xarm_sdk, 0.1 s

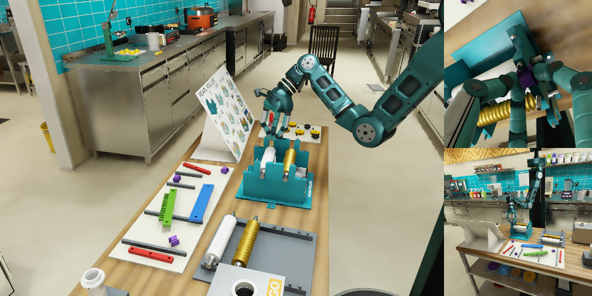R 454 -224 148, 16 5 -99, -92 -35 -16, 10, tips 0 -6 153, 24 14 152, -6 4 153. Base. Camera 498 731 603, 11 -88 -47, -99 -11 -3
arm.set_servo_cartesian([454.1, -223.7, 147.6, -170.7, -0.7, -69.4])
arm.set_gripper_position(58)
arm.move_thumb(0.0, -5.5, 152.6)
arm.move_index(23.9, 13.8, 151.6)
arm.move_middle(-6.1, 3.5, 153.2)
base.move(0.0, 0.0, 0.0)

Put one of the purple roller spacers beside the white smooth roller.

arm.set_servo_cartesian([453.9, -222.8, 147.5, -170.7, -0.7, -69.5])
arm.set_gripper_position(44)
arm.move_thumb(0.0, 10.7, 142.5)
arm.move_index(6.6, 3.8, 143.3)
arm.move_middle(15.1, -9.0, 137.8)
base.move(0.1, 0.0, 0.0)
